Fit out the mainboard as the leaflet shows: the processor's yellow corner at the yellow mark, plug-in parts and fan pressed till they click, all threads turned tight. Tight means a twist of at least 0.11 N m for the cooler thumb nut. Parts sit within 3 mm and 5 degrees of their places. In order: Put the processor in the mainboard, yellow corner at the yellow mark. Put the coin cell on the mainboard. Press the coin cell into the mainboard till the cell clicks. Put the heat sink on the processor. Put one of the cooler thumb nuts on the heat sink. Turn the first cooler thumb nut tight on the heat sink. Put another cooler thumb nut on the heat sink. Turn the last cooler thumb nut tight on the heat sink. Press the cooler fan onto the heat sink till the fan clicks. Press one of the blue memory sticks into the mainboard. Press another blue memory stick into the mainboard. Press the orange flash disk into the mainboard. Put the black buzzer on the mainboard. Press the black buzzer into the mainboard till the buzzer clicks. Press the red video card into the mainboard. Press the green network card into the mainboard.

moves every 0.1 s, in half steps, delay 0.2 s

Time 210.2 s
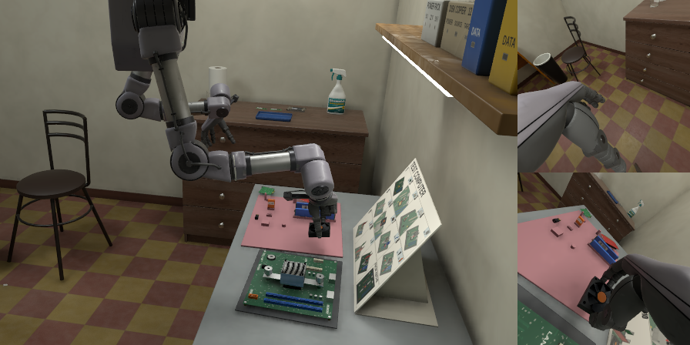C522 R553650536524597499517497598055t514512624i524582626m505582626r488542556l472539551e457597511 L476640684538592506576473441096t515512623i526395624m505394625r484394622l460398603e400594639

R447494384496504507500
R449500382500504523500
R458504388506504541500
R465508402508504549500
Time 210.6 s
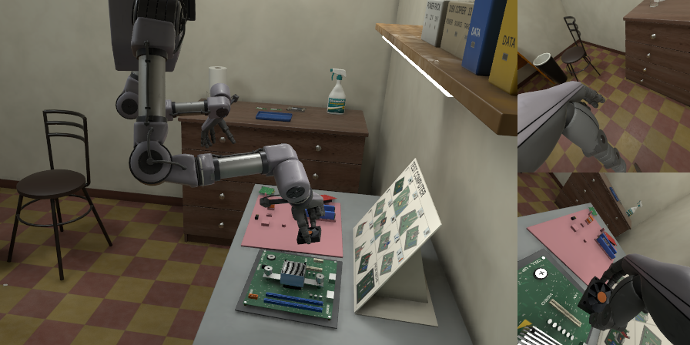C522 R542646514527596495520500598055t514513624i524582626m505582626r488542556l472540551e447586486 L476640684538592506576473441096t515512623i526395624m505394625r484394622l460398603e400594639

R480518441508502535500
R491528479504500516500
R496524501
hold
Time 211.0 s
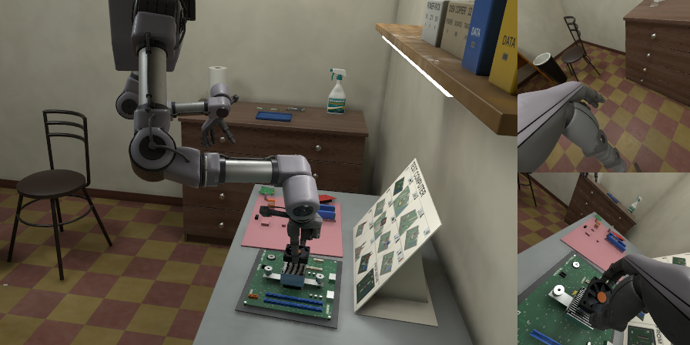C522 R535649497501600500522500598055t514512624i524582626m505582626r488542556l472540551e454581479 L476640684538592506576473441096t515512623i526395624m505394625r484394622l460398603e400594639

hold
hold
R499506496
R500510492502498499500
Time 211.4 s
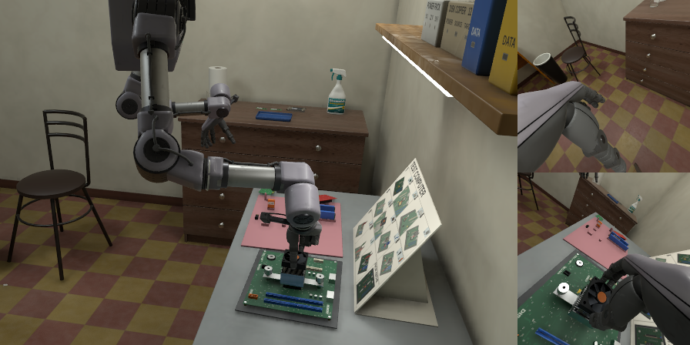C522 R534651497500600500522500598055t514512624i524582626m505582626r488542556l472540551e455582480 L476640684538592507576473441096t515512623i526395624m505394625r484394622l460398603e400594639

R501514494t503522496m500488497r500501499l500501500
R500514498
R500510500
R498508500
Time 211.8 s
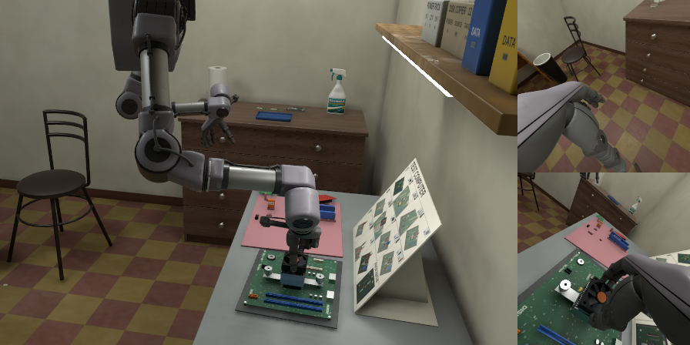C522 R534653496501600501521499598055t515512624i524582626m505582625r488543556l472540551e456582481 L476640684538592507576473441096t515512623i526395624m505394625r484394622l460398603e400594639

R498508500
hold
R498508500
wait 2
R498504500
R496500499
R498500500
R498498500
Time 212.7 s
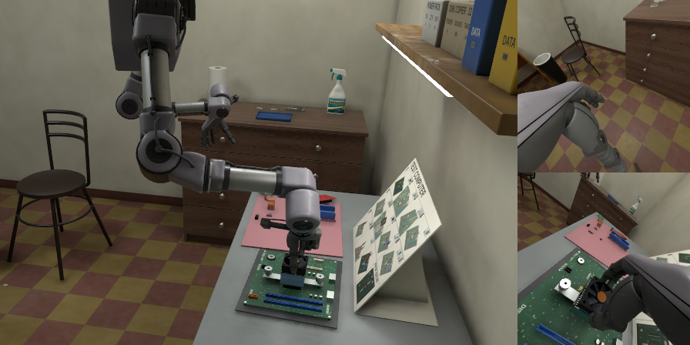C522 R535654496501600501521499598055t515512624i524582626m505582625r488543555l472540551e456582481 L476640684538592507576473441096t515512623i526395624m505394625r484394622l460398603e400594639

hold
hold
hold
hold
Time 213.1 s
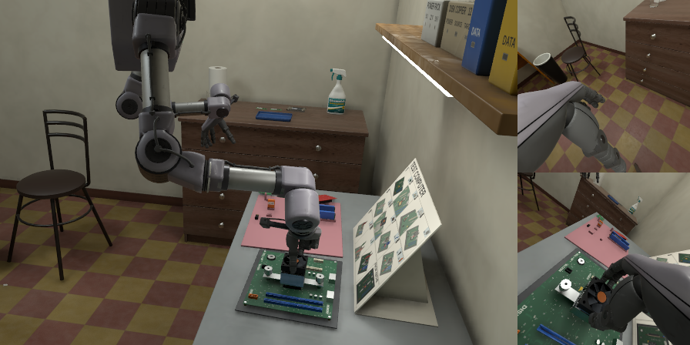C522 R534653496501600501521499598055t515512624i524582626m505582625r488543555l472540551e455582481 L476640684538592507576473441096t515512623i526395624m505394625r484394622l460398603e400594639

R499500498
R499502498
R498504500t501523497
R500504502
R500504500
